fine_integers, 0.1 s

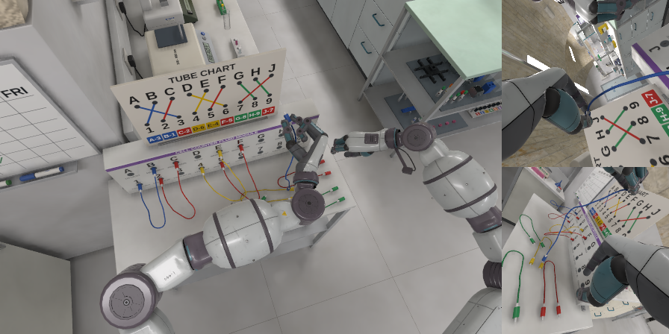R 820 -407 1088, 31 18 -93, 37 88 29, 17, tips 21 32 153, 23 84 155, 9 54 93. L 856 -201 1306, 96 28 4, -27 95 -13, 0, tips 21 -44 153, 24 -73 155, 9 -55 80. Base. Camera 427 47 2002, 42 -13 -90, -29 -96 0
81959,-40700,108751,6041,27858,3493,1677,2128,3216,15324,2270,8425,15531,852,5441,9310,85570,-20111,130638,-3176,15004,1187,0,2119,-4379,15303,2393,-7264,15549,892,-5532,7967,0,0,0

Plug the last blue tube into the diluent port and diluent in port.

83208,-37771,108795,8192,28880,3613,1709,2140,3188,15328,2260,8452,15531,849,5411,9231,85628,-20144,134490,-2495,14836,740,29,2219,-4979,15103,2493,-6664,15349,890,-5528,7845,17,4,-1
